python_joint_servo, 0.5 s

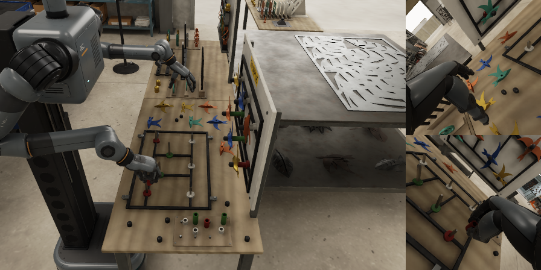R joints -45 19 -23 137 -5 -48 10, 323 -207 108, 5 1 -100, 98 17 6, 10, tips 17 33 123, 25 60 125, 6 58 124, -14 43 56. L joints -28 43 7 125 42 -57 1, 414 402 152, -1 0 -100, -99 16 1, 96, tips 17 13 122, 29 -106 123, 6 -107 125, -18 -107 121. Torso joints 774. Base. Camera 485 -966 913, 3 79 -62, 100 -1 4
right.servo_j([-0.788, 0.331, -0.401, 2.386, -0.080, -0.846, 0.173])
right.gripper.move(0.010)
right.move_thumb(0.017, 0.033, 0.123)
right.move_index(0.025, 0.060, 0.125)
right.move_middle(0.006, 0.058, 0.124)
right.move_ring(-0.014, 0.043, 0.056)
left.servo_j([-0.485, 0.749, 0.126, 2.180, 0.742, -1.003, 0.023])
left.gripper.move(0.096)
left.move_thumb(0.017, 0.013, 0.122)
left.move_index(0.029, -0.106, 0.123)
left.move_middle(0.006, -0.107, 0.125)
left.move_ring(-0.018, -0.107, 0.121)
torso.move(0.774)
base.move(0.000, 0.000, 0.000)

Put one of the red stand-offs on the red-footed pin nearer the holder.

right.servo_j([-0.842, 0.298, -0.460, 2.385, -0.159, -0.812, 0.179])
right.gripper.move(0.000)
right.move_thumb(0.018, 0.043, 0.120)
right.move_index(0.024, 0.053, 0.123)
right.move_middle(0.006, 0.055, 0.122)
right.move_ring(-0.013, 0.042, 0.057)
